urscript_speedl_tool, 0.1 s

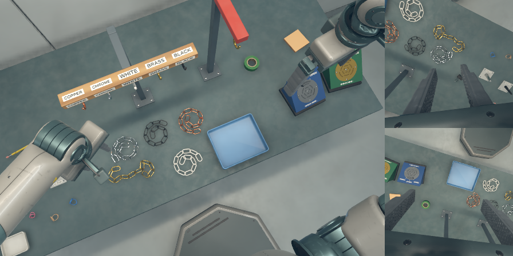R 263 628 285, -1 100 0, -86 -1 -52, 128. L -255 811 134, -3 100 7, -56 4 -83, 46. Camera 1984, -1 97 25, 100 1 0

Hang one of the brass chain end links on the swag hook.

speedl(in_tool([0.011, -0.095, -0.001, 0.00, 0.00, 0.00]), a=5) # right
rq_move(0) # right
speedl(in_tool([0.012, 0.046, 0.234, 0.01, -0.05, -0.54]), a=5) # left
rq_move(192) # left
